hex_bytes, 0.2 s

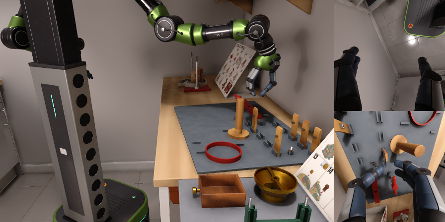R 337 286 916, -21 98 -2, -97 -21 -11, 22, tips 0 -20 145, 12 19 147, -12 19 147. L -541 369 1512, 15 95 26, -48 30 -82, 126, tips 0 75 145, 12 -74 147, -12 -74 147. Base. Camera 1339, -1 36 93, 100 4 0

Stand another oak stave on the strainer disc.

81B8068B87FD7F881CD4A8008008008008008008008008007FE7FA804800800800000800800800800800800800800800800800800
